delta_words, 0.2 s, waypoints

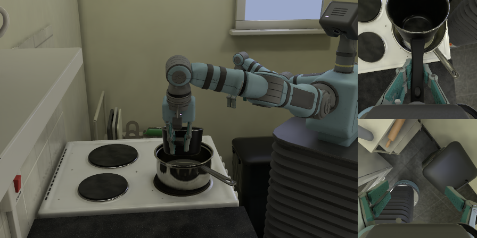R 296 631 1790, 0 100 0, 63 0 77, 120. L 1 454 951, 1 97 23, 100 0 -6, 24. Camera 1546, 0 37 93, 100 0 0

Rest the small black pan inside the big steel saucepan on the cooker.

R right 0 tipaway 0 L left 4 down 31 away 4 tipnear 2 cw 4 tipleft 1 close 23
